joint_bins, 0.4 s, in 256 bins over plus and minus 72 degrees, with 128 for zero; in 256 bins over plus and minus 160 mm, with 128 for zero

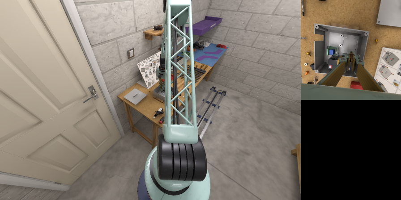R joints 53 52 103 0 25 37, 501 -618 876, 0 0 -100, 100 0 0, 4. Torso joints 223. Base. Head -51 47. Camera 30 149 1653, 43 -53 -73, -77 -63 0

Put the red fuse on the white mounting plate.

128 128 128 128 127 128 0 128 128 128 128 128 128
